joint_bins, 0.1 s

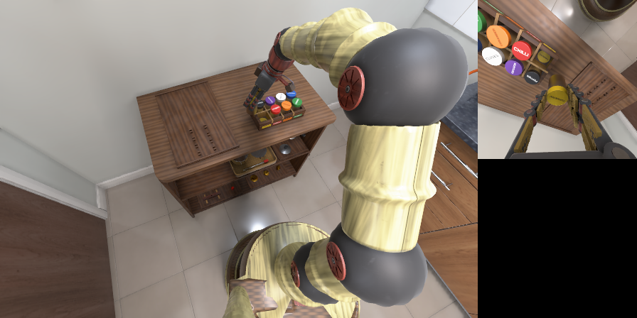R joints -4 5 31 87 23 48 -69, 633 122 924, 17 30 -94, -86 51 1, 43. Torso joints 63. Camera 41 191 1536, 47 -1 -88, -2 -100 0

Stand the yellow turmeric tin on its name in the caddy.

132 131 127 124 127 134 117 71 128
